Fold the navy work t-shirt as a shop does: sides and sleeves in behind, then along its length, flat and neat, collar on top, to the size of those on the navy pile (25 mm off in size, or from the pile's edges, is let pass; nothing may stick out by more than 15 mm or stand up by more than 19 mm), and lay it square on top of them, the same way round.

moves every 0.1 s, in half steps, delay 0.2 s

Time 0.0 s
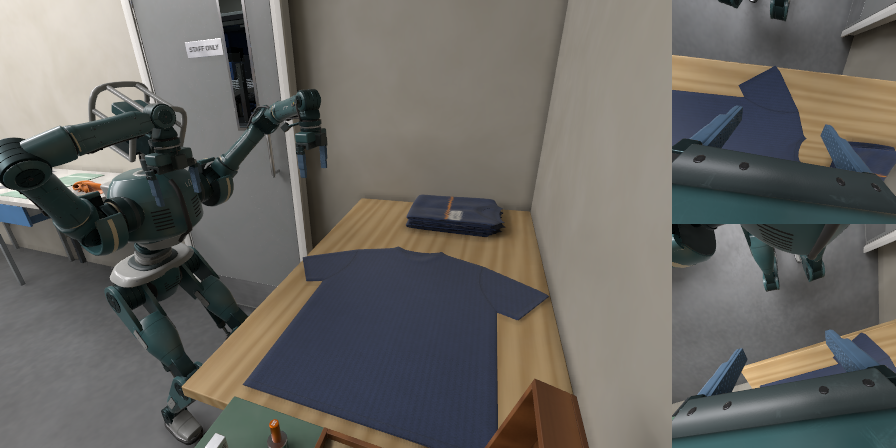C524 R388576478500600500550499586110e337535425 L479575522500600500551500586110e436539581

hold
R504500498498504499500 L502500501500496500500
R508498496498508499500 L506498502498488499500
R513498495497512498500 L509498504499484497500e507506505
R516498491498514496500 L511498505498482496500e507510507
R517498492498516496500 L511498505498482496500e505506506
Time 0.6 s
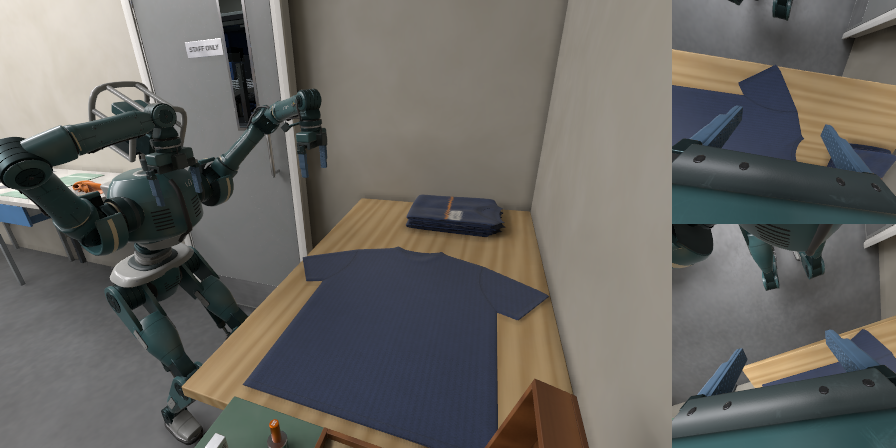C524 R390575477502600499556500583110e337534425 L480574522502600499544500590110e436539581

R516496491499516494500 L511498505498480496500
R518496491497516493500 L512496504498480496500
R520496489497518493500 L514498505496478495500
R518496491499518494500 L514496505496478495500
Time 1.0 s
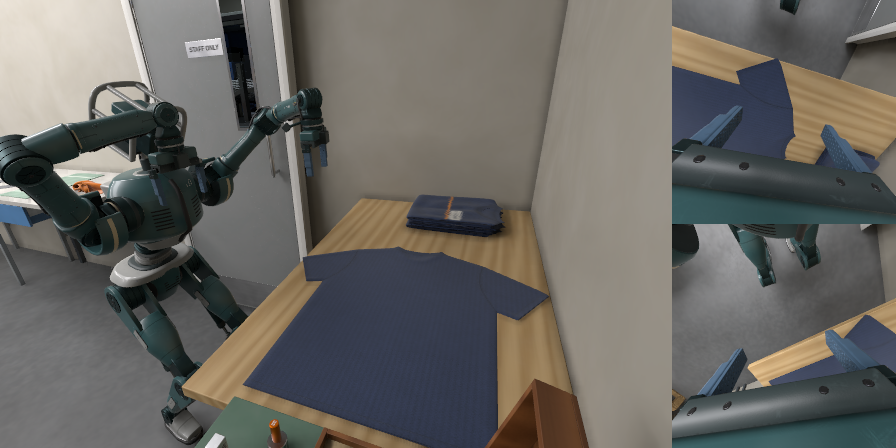C524 R394575475505600497565499576110e337534426 L482574523505600498530501595110e437540582

R518496491499518494500 L514496507495476497500
R521496490497520493500 L514496505495476497500
R524496490497520493500 L515496506496474495500
R522496489498520492500 L514496507496474495500
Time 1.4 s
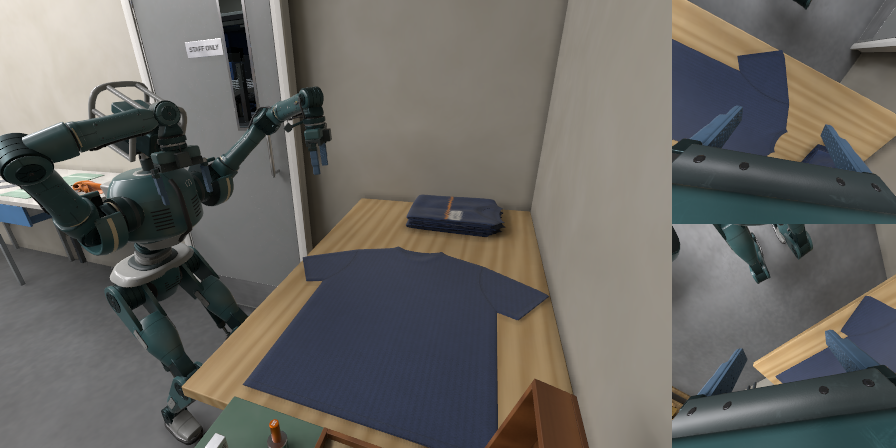C524 R398574473509600495574497567110e337533427 L485573524508600496515503599110e436540583

R523496487498522492500e496492509 L516496509495474494500
R523496487498522492500e496490512 L517496507495472494500
R525496488498522492500 L517496507493470495500e504506508
R526494487501524491500 L517496507493470495500
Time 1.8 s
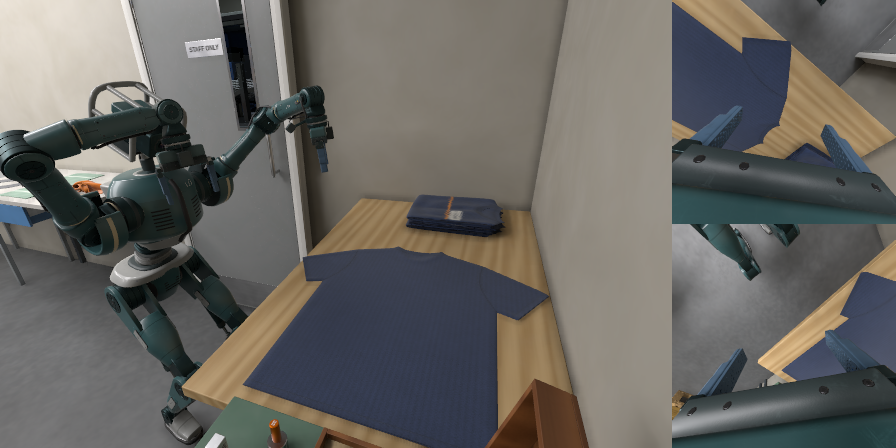C524 R403573470514599492584493553110e337531429 L489572526514599494493507599110e436540585

R528494488501524491500 L519496508493470495500
R528496488501524488500 L519494508492470494500
R529496486501526488500 L520494506492470494500e504508508
R527494485501526488500 L519496508492468494500e507510507
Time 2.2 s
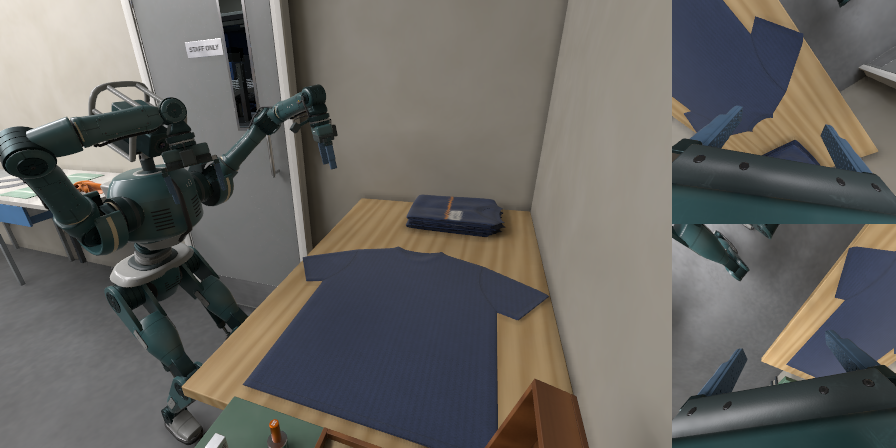C524 R408572468518598490591487540110e338530431 L492571527518598492474512596110e436540586

R529494486501526488500 L520496509492466494500
R529494486504526488500 L520494509492466494500
R529494486504526488500 L520494509490466493500
R530494484504526488500 L522494508489466495500e506508509
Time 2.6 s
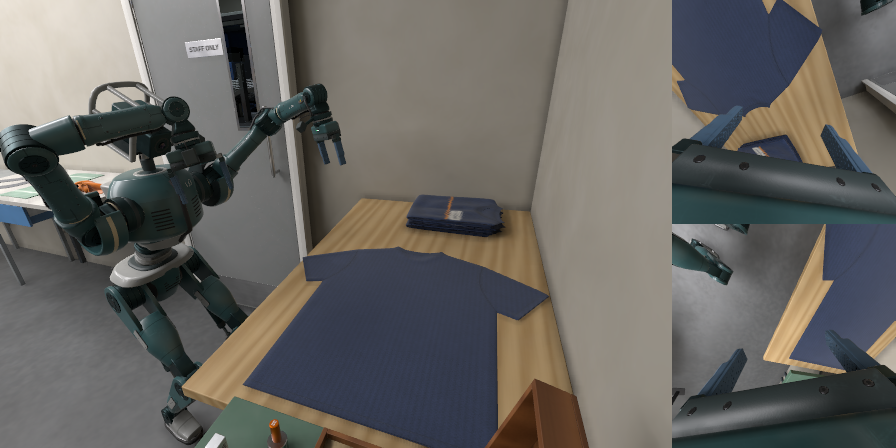C524 R415571465525596487596477519110e338530432 L497570529524597491450521584110e437542587

R532494485504526488500 L520494509489466495500e509510508
R533494484505528486500 L522496510489466495500
R531494483505528486500e503494514 L522496510489466495500
R530492484505528486500 L523494509487466494500
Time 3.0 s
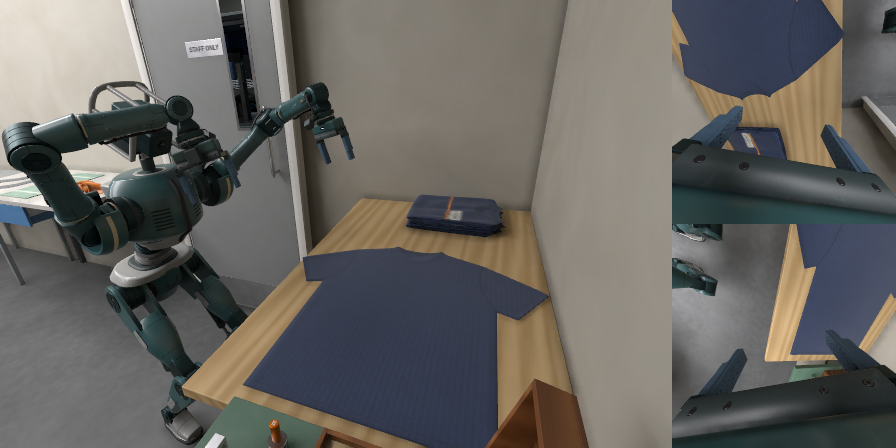C524 R421570462530594485595470501110e340529434 L501569531530595490434528569110e438543589

R532492485505526486500 L523494509487466494500e503506507
R533494484506526485500 L522492510487464494500e506508509
R533494484509528484500 L522494510486464495500e503506507
R533494484509528484500 L522494510485466494500
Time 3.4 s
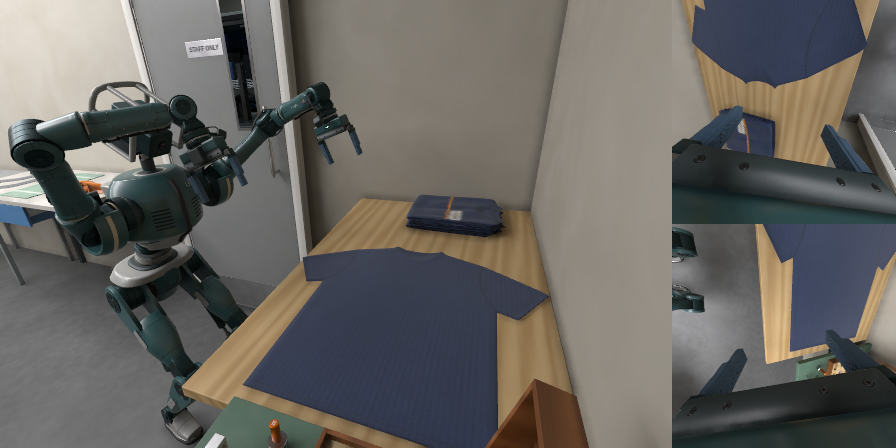C524 R428568458536591482590461481110e340527436 L506567533536593490420537547110e438544590

R532492485509526484500 L524494511485466494500
R533494484509526484500 L522492510485466494500
R533494484509526484500 L522494510485466494500
R535494485509526484500 L523494509485466494500
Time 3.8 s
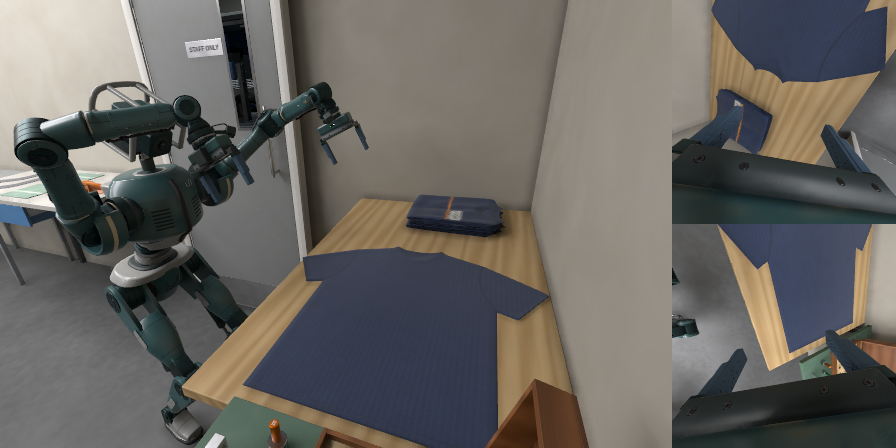C524 R435567455543588480579453461110e342527438 L510566535542590489413544521110e438544591

R533492484510526485500e517508497 L522494510485466494500e505506503
R533492484511526484500e517510492 L523494509483466493500e507510505
R533492484511526484500 L522494510483466493500
R532492485511524484500 L522492510483468493500
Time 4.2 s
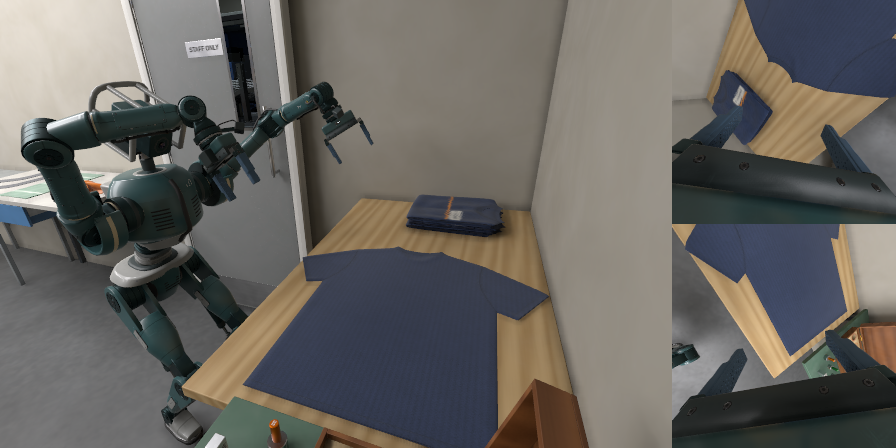C524 R442565451549585478564448444110e345528437 L515565537549587490413548493110e439545592

R532492485511524484500 L521492512483468493500
R530494484511524484500 L522494510482468495500
R530494484511522484500 L522494510482468495500
R532492485514522483500 L522494510481470492500
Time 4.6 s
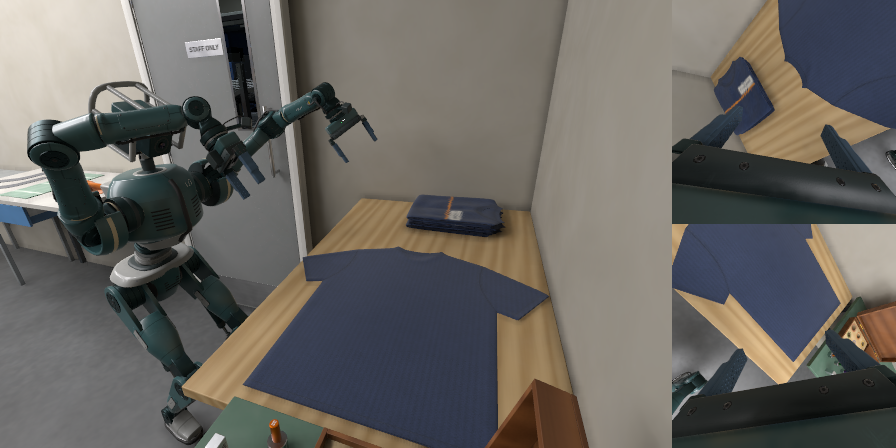C524 R448564448554581476547447429110e348529439 L520563539555583491420549467110e439546592

R530494484514522483500 L520494509481472492500
R529494486514522483500 L519494511482472495500
R531494487513520485500 L520494509482472495500
R529492486513520485500 L519494508483472493500e506508499
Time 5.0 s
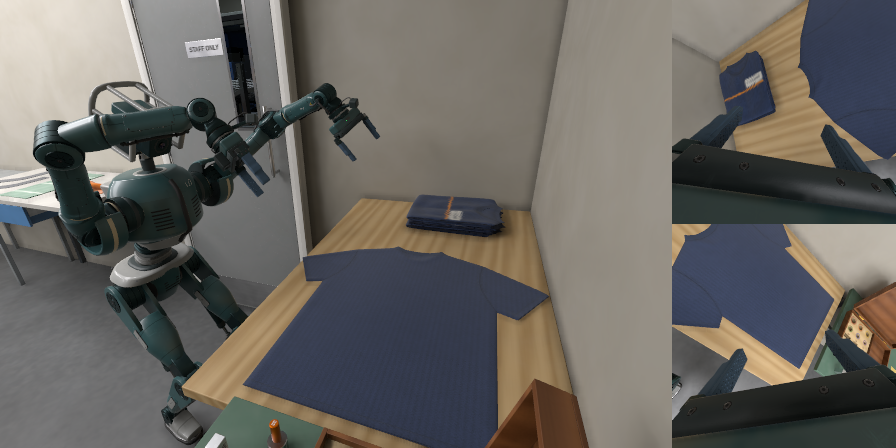C524 R455562445560576475528451418110e350529439 L524562542560579492432546444110e439546593

R529494486513518485500 L520494509483472493500e506512502
R526494487513518485500 L519494511483474493500
R528494488513518485500 L519494508481476492500
R526492487516518484500 L518494510480476494500
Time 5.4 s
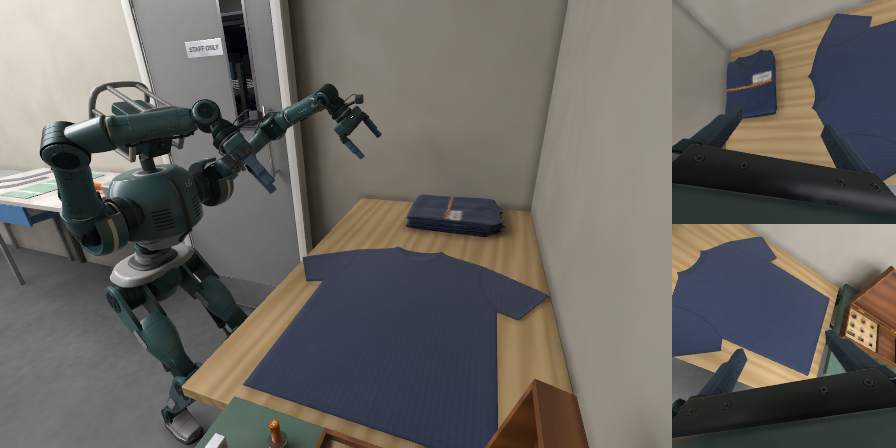C524 R461561442564572473511457410110e353530440 L528561544565576495447541426110e440547593

R525494488515516486500 L518494510482476495500
R525494488513516485500 L519494508485478494500
R525496488512514486500 L517496507485480494500
R524494490513514487500e513512495 L516496509483480493500
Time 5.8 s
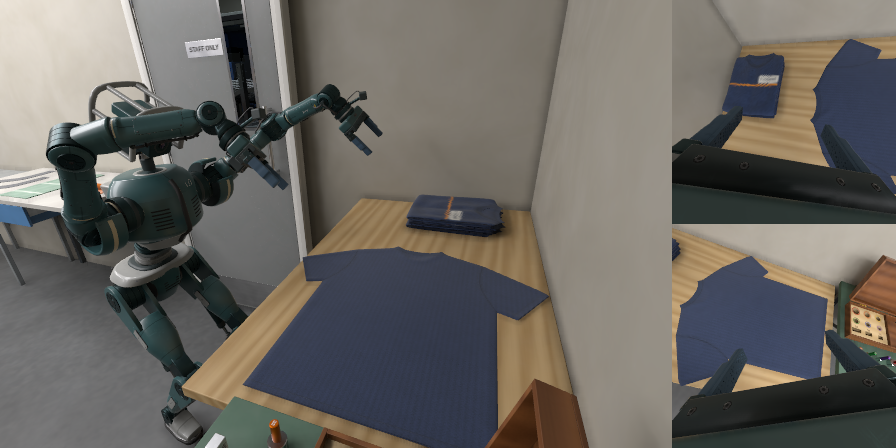C524 R467559439569567472494468406110e356531441 L533559546570572496464531412110e440548592

R522494489513514487500e513514492 L514494507483480493500
R522494489513512487500 L514494507485480494500
R521494490512512486500 L514496507485482494500
R520494492512512486500 L514496507486484493500
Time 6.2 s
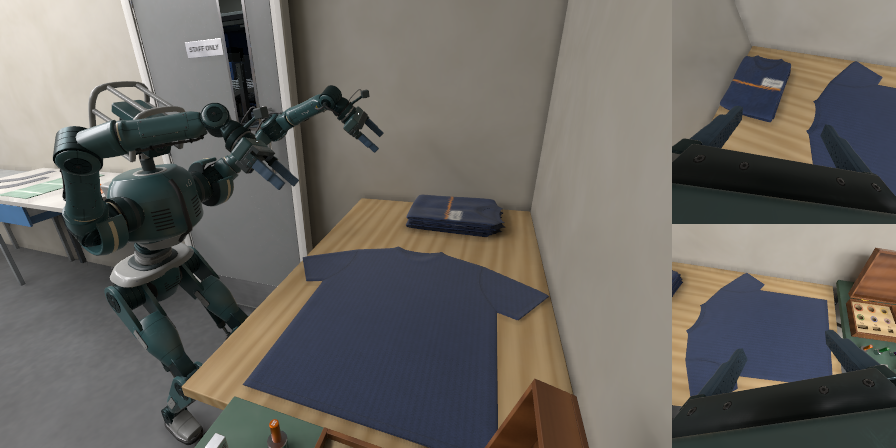C524 R472558437572564472482478404110e359534440 L536558547573568498479521404110e441548592

R518496491512512489500 L513496506487484494500
R518496491511510491500 L511494505486484495500
R518496491510508490500 L512496504486484495500
R517496492510508490500 L513496506487486494500
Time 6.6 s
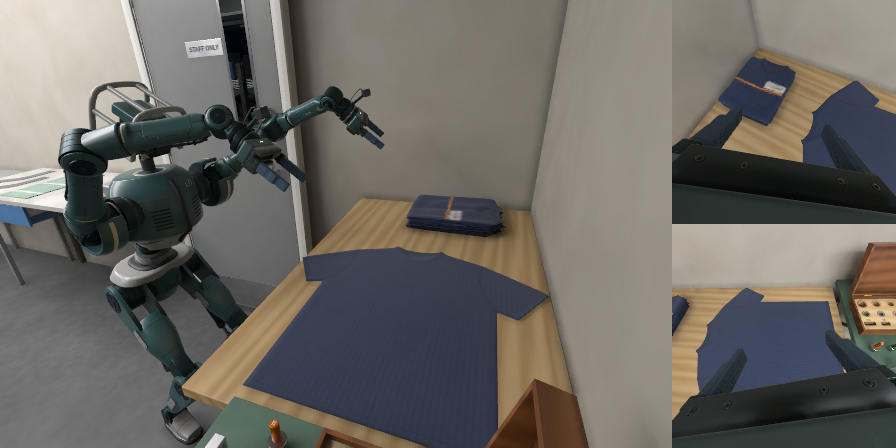C524 R476557435575560472473488404110e361535441 L538557549576565500491511401110e441548592

R516496491511508491500 L510496507489488495500
R515496493511508491500 L510496507489488495500
R513496495508508491500 L511496505489488495500
R511498495506506495500 L508498503492492497500
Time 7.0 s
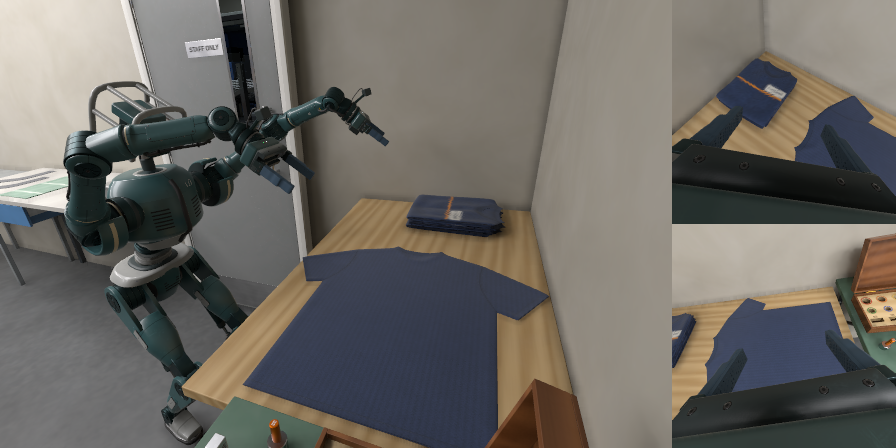C524 R479556434577557472467498406110e363536441 L541556550578562502500503400110e441549591

hold
hold
hold
R498500499 L498502499
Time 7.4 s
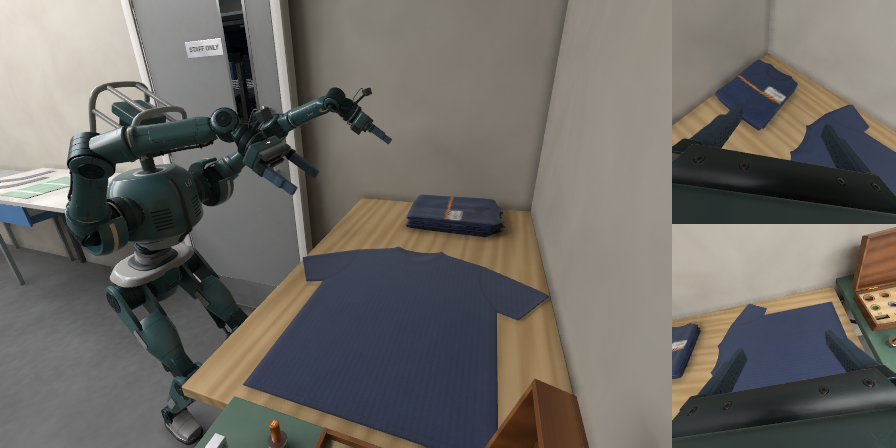C524 R480556433578556471465500406110e364536441 L541556550579562502503500400110e442549591

R495510494 L489514495
R492522487501500503494 L478524490501502503494e501510523
R488532482502500504500 L471532485499504504500
R486538481502502504491e490514472 L469536481499504504492
R483542479502502504500 L466540479501504506500
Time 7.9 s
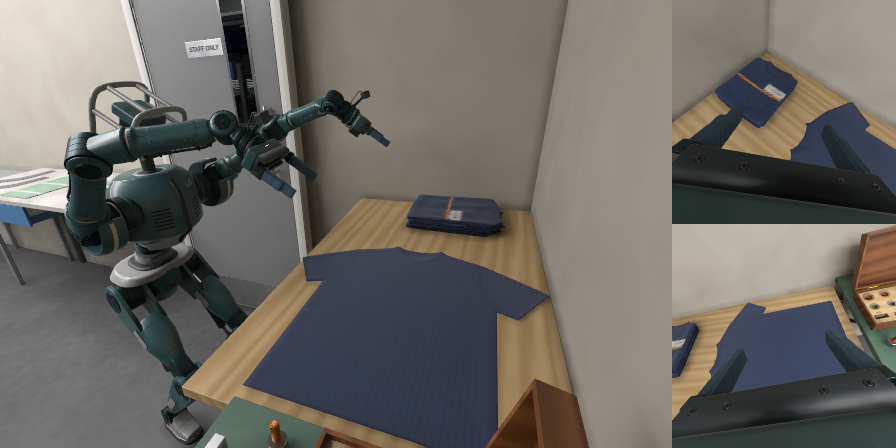C524 R479559431577557472465500406106e362537439 L538559549578562502502500400104e442550595

R483544476501500506495 L460544477501504506496
R482546473503500507500 L458548476501506506500
R481550475503502507495 L455550477501506506495
R479554471503502507500e488520465 L453554473500506507500
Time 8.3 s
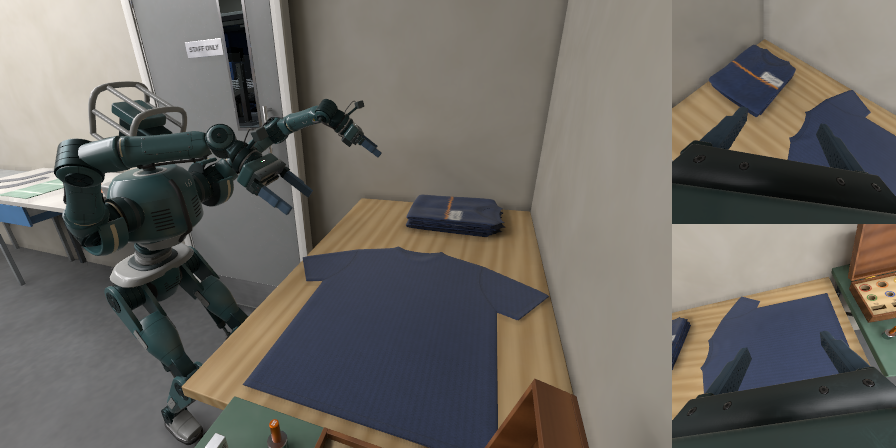C524 R475568427575560472465500406096e360540433 L531568544576565500499501400097e441552600

R479556471503500507495e487526462 L450556470500506507495
R478558468503500507500e487524467 L447560471500506507500
R477560470503502507495e488520472 L446560470500506507494
R475562469504502508500e488530465 L446562470500508507500
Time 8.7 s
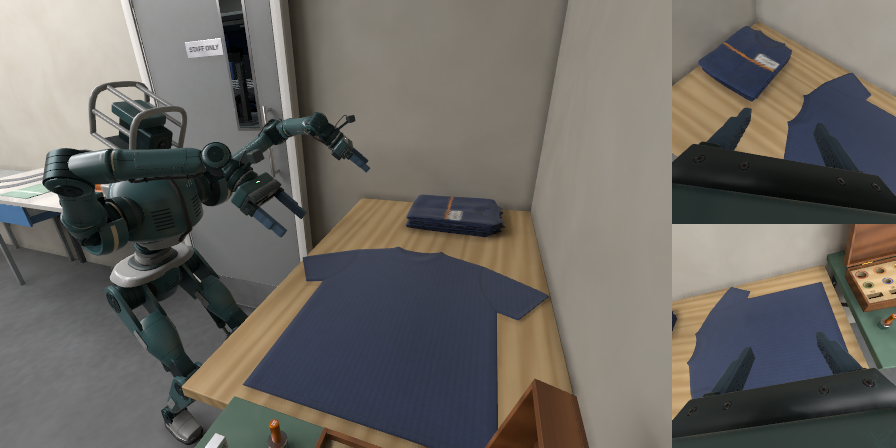C524 R471580421572564473464500407086e357544426 L521580538573568496494501400087e441555603

R475564466504502508494e489536463 L444564469502508508495
R476566464503502509500 L444564469502506508500
R477564467502500508495 L442564468502506508494
R475562466503500507500e488536468 L442564468500508507500
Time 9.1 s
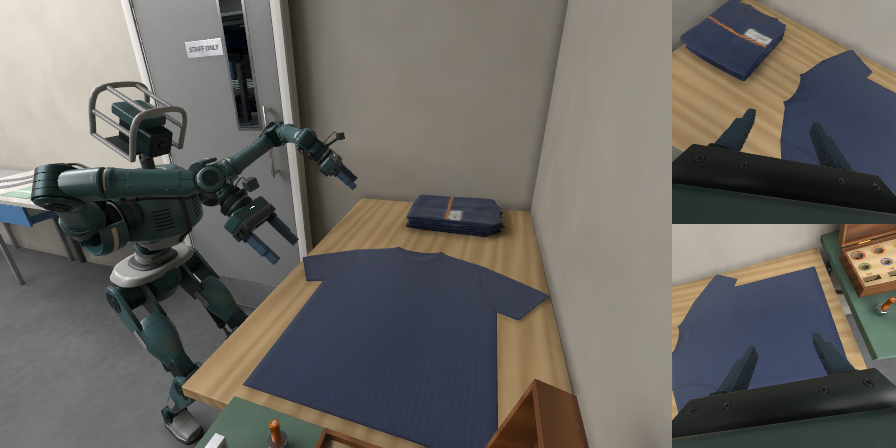C524 R465595413567569473462500407075e354550419 L508595531569572493489501401076e441557605

R475564466504502508495e487540467 L442564468500508507495
R477562467504502508500 L444562469502506508500e513514487
R475562469503502507495 L446562470502506508495e519522484
R477560470503500507500 L448560469501506506500e517518482
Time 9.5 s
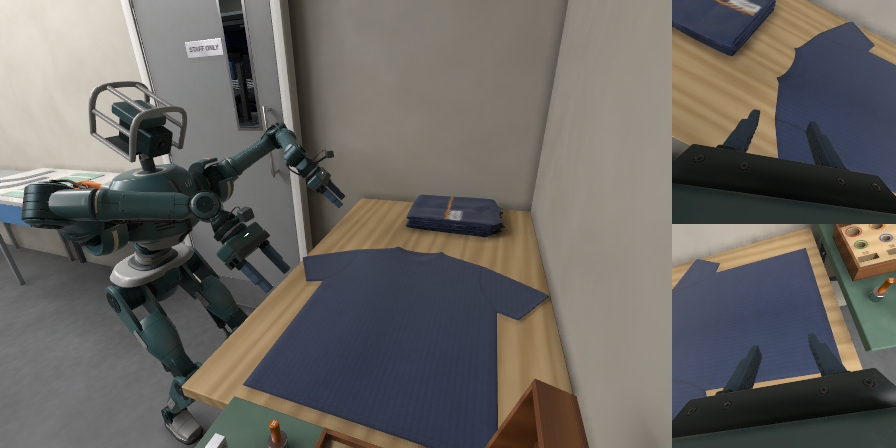C524 R460608406563574475462501408065e352557413 L495608524565575490484501401065e443559603

R477558470503500507495 L450556470501508506496e512510479
R480554469503502507500e492538480 L452556472501506506500
R480552472503502507497e492540480 L454552475500506507496
R482548473503502507500e493530485 L457548475500506507500
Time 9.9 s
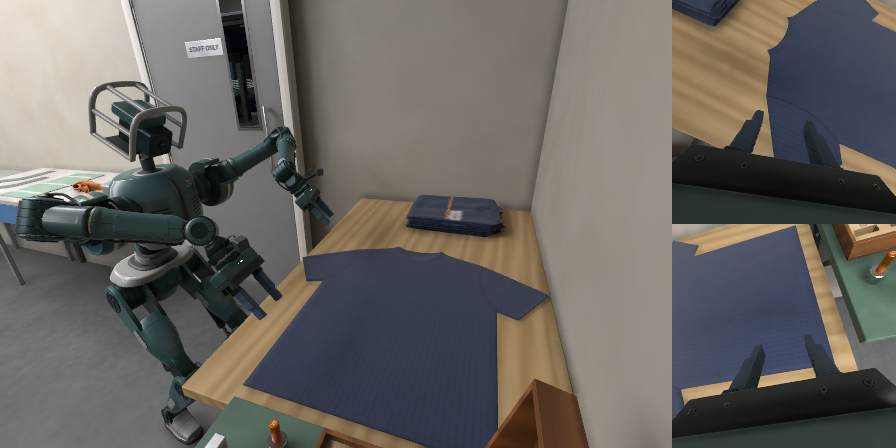C524 R456619400559577475461500408055e350563409 L486619519562578488479501402056e446562598

R483544476503500507496 L460546477501506506497
R485540480501500506500 L463542480499504504500
R485538480502502504500 L465538481499504504500
R486534481502502504500 L468532483501504503500
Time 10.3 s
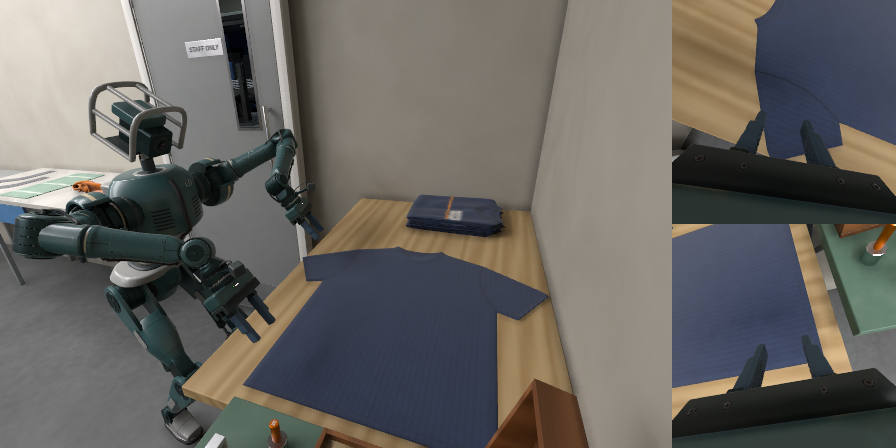C524 R452629394555580477461500408048e349569407 L477629514558580486476501403049e449564593

R490530483 L474528485501504503500
R494518491501500503500 L486518493
R497506498499500502497 L494508498501500503497
L500500500500500500500
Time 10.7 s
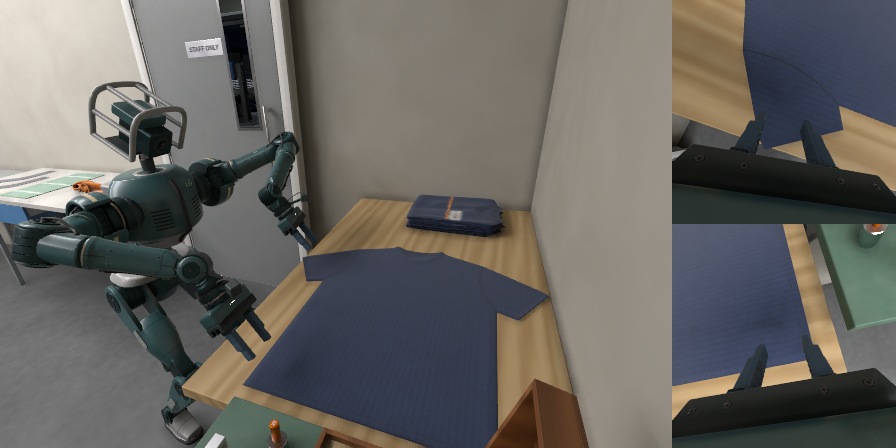C524 R450636391553581477460500408048e348572406 L471636510556582484473500404049e451565589

hold
L500500500
hold
hold
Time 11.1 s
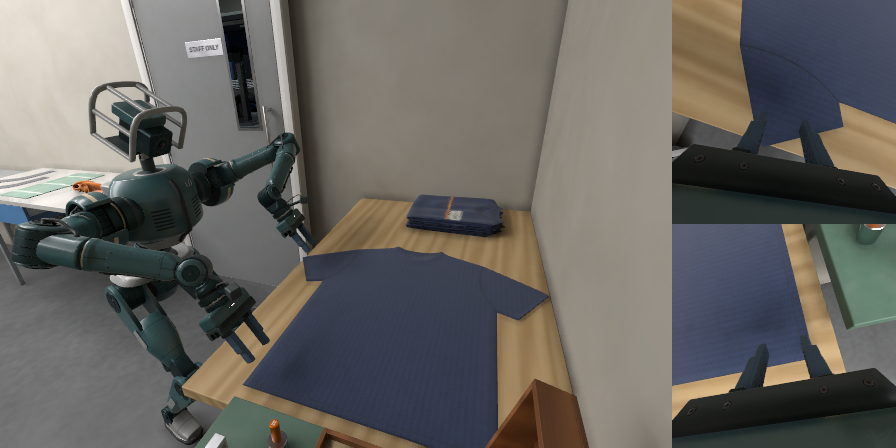C524 R450636391553582476460500408045e348572406 L471636510556582484473500404046e451566589

R500506500 L500506500
R500512500 L500512500
R500520500 L500518500
R498522499 L498522499
R498524499502500501500 L498524499
R497526501 L500526500502500501500e504506491
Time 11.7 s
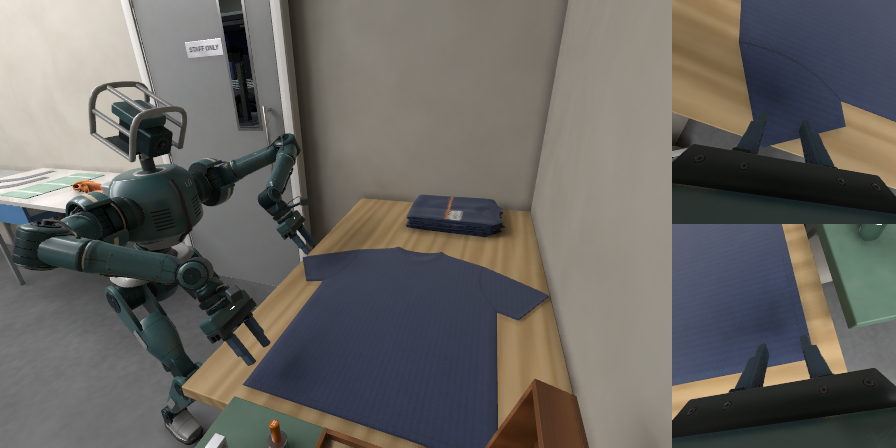C524 R450639391553582476460499408045e349573405 L471639510556582484473500404046e451567588

R499526502 L499528502e504506491
R497526501 L497526501e504508491
R498526499e499524494 L498524499
R498524499e497526493 L498522499
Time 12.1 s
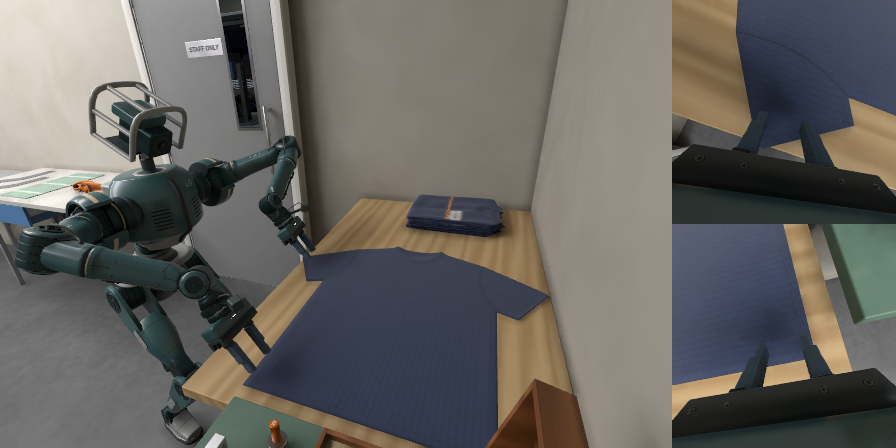C524 R449644391552582477460500408045e349575405 L471644510555582485473500404046e452569586

R498520499 L500520500
R500514500 L500516500
R500508500
hold
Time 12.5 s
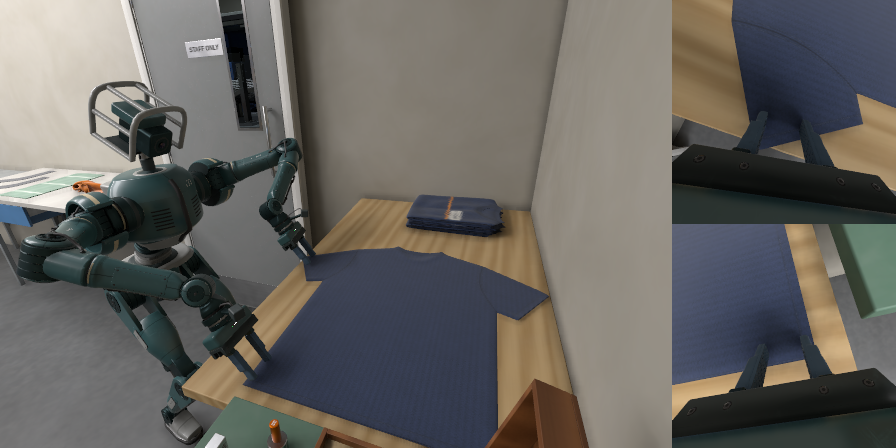C524 R449649391552582477460500408045e349579404 L471649510555582485473500404046e453571585

hold
R500504500 L500508500
R500506500500500500496 L500510500502500501496
R502506501
R503506502502500501495 L501510503502500501492
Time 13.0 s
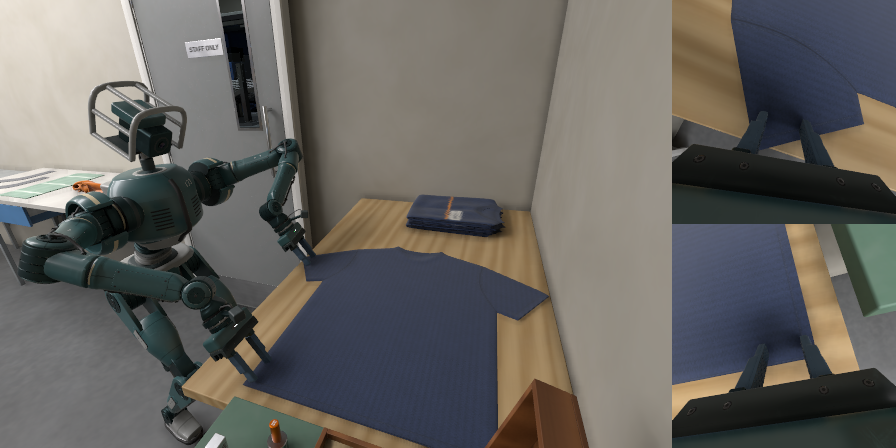C524 R449649391553582477460500408041e349579404 L471649510556582484473500404044e453571584

R502506504
R501506506500500500496 L501510503502500501496
R503506507 L501510503
R504506505502500501495 L501510503501500503495
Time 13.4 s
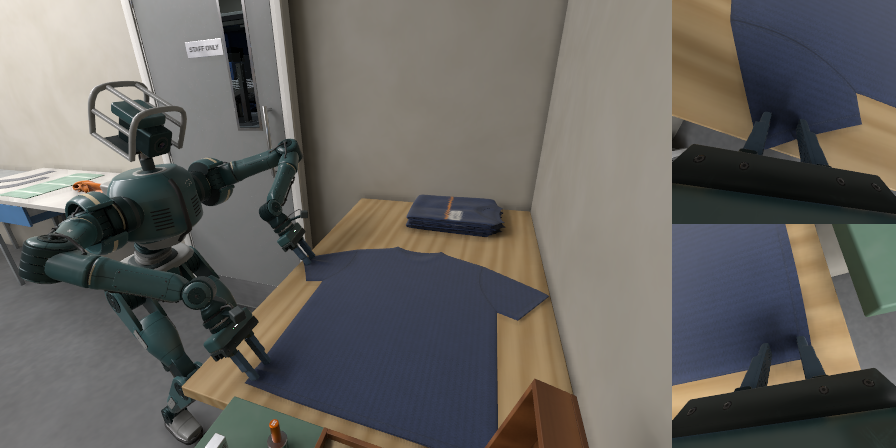C524 R449649391553582477460500408033e350579404 L471649509556581484473500404033e453571584

R504506505
R501506506502500501495 L499510504503498502495
R503506507
R504506505502500501495 L501510503502500501495
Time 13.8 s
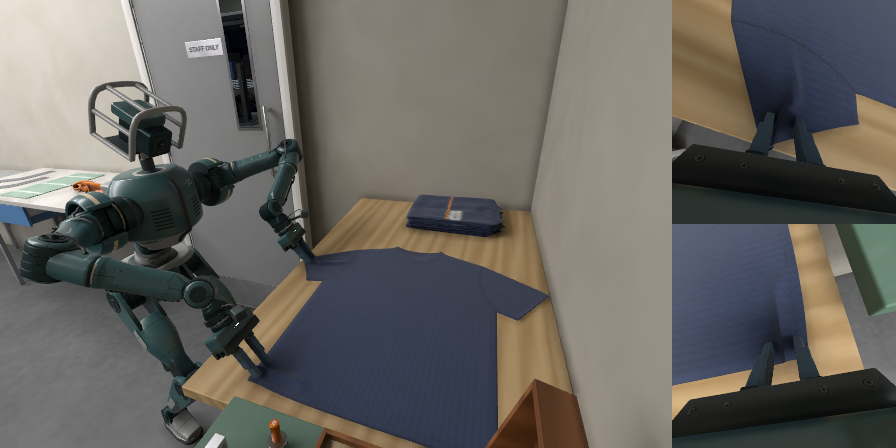C524 R450649392553582477460500408023e350579405 L471649510556582484473500404023e453571585

R503506507
R503506507500500500495 L501510503501500503495
hold
R504506505502498501496 L501510503503500502496
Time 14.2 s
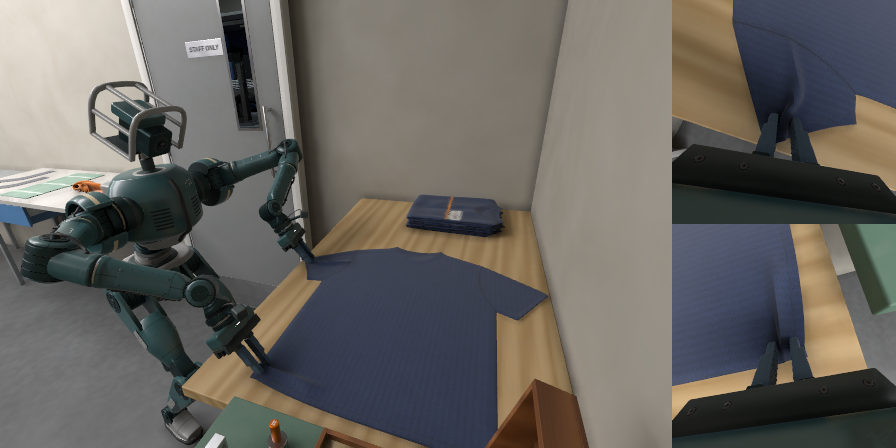C524 R450649393553582477460500408013e350579405 L471649509556581484473499404014e453571585

R503506507
R503506507501500503497 L499510504502498501497
R503506507
R503506507500500500500 L499510504501500503495
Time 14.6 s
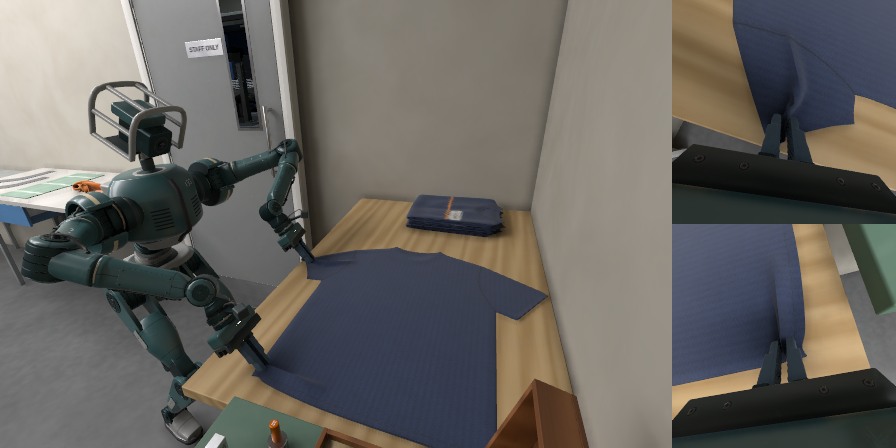C524 R450649394553582477460500408005e351579405 L471649509556581484473500404006e453571584

R503506507
R503506507
hold
hold
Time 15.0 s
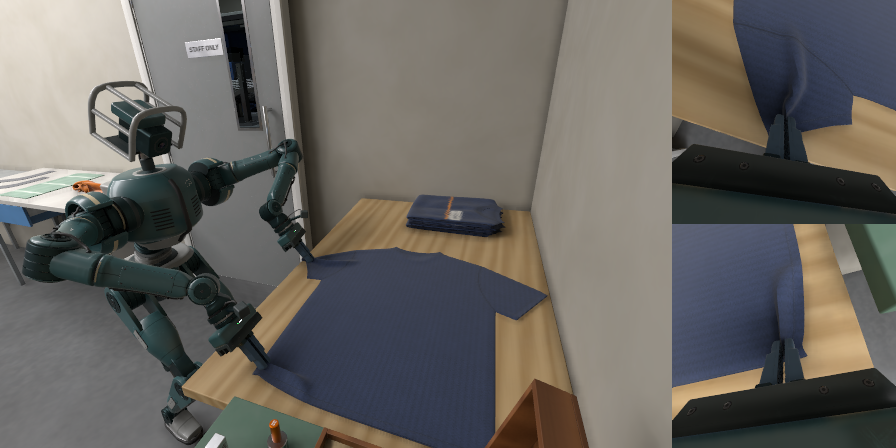C524 R451649395553582477460500408005e351579405 L471649509556581484473499404003e453571585

hold
R499498504 L498504503
R497492505 L495498504
R496486502 L494492505
R493484503 L492488504
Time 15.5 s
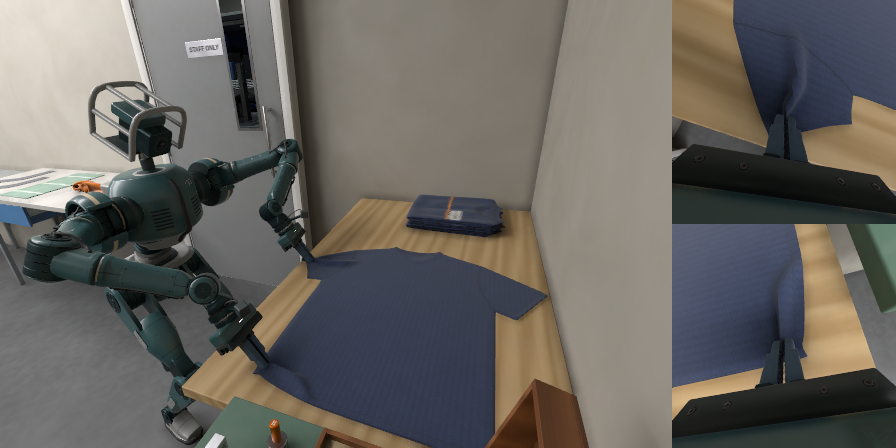C524 R450649395553582477460500408005e351579405 L470648510555582484473500404003e453571585

R489488505501500503500 L489490505501500503500
R485496507502500504500 L485496507502500504500
R483498508503500507500 L482498509503500507500
R479500510503500507500 L479498510502500508500
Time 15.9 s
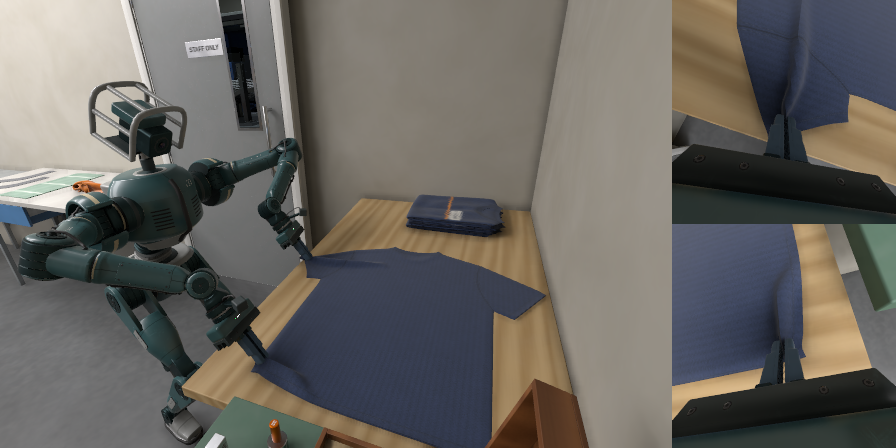C524 R448647396552583478460500408005e349577405 L468647511554583485473500404003e453570586

R478498511503500507500 L476498510503500509500
R473500511503500507500 L473498511503500509500e495488504
R470500511504500508500 L470500511503498509500
R470500511503500509500 L469500513503498509500
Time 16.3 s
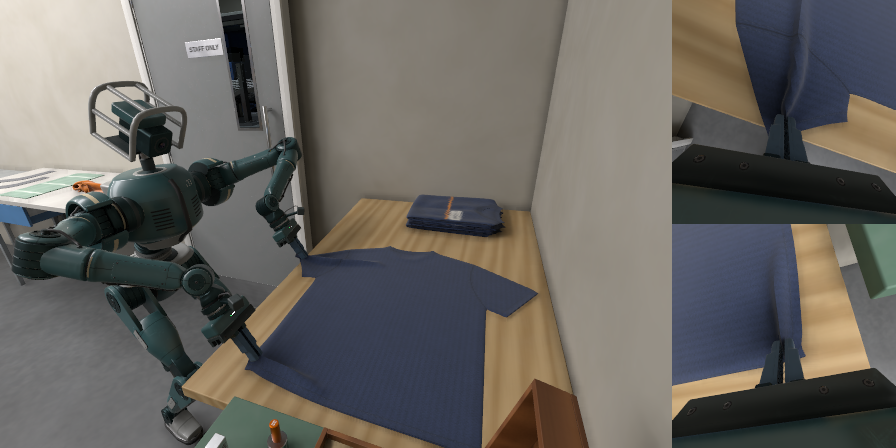C524 R444646398548585479460500408005e346576404 L464646513549586486473500404003e452569588

R471498514503500509500e488486499 L469498513504500512500
R465500515503500509500 L468498515504500512500
R464498514503500509500 L465498515504500512500
R465500515505500511500 L465498515504500512500
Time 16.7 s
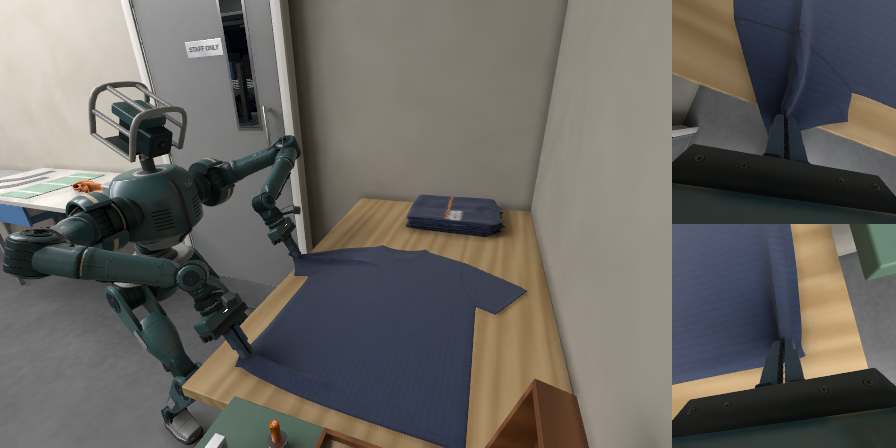C524 R438646401543588481460500408005e343574403 L457646515543590488473500404003e451568589

R465498515505500511500 L464498517504500512500
R463498516505500511500 L464498517504500512500
R461500517505500511500 L463498516504500515500
R464500517505500511500 L463498516504500515500
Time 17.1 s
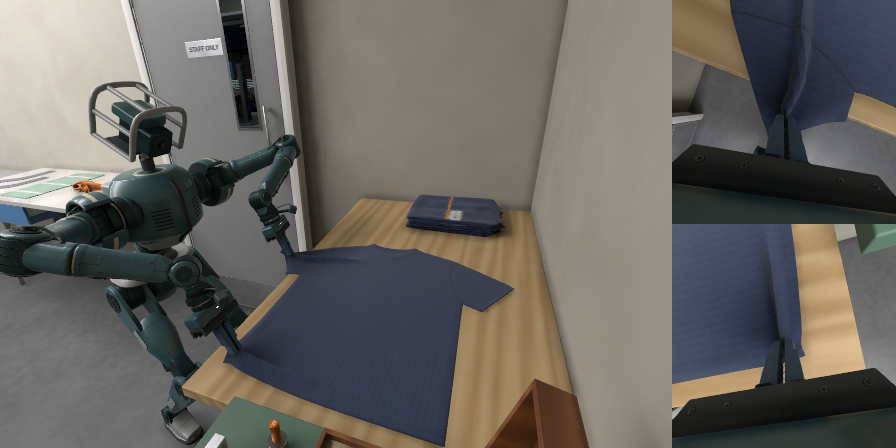C524 R429646405535592485460500408005e339573402 L449646519534594491473501404003e451568592

R464498517505500511500 L463498516504500512500e497496508
R465498515505500511500 L464498517504500512500e495492507
R464500514503500509500 L465500515504500512500
R465500515503500509500 L467500513504500512500
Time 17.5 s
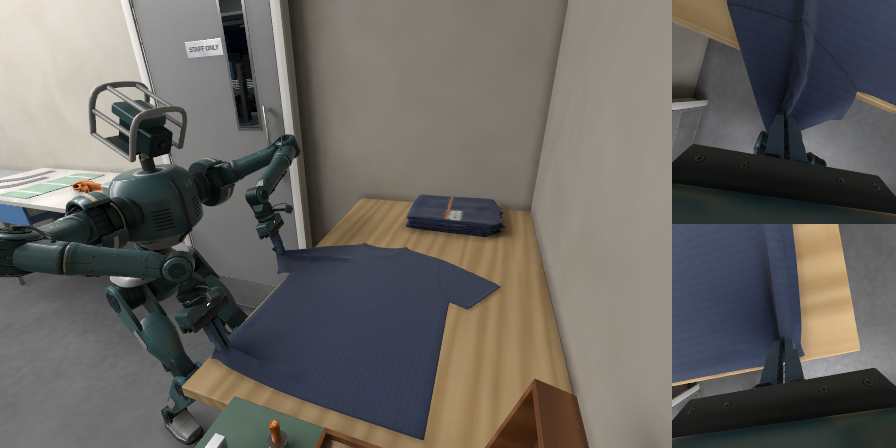C524 R423645408529595488460500408005e335573402 L442645522526596493473501404003e450567593

R468498515503500509500 L469498513504500512500
R469498513503500509500 L469498513504500512500
R472500512504498508500e492492502 L469498513503500509500
R473500511504500508500e490494500 L472498512503500509500
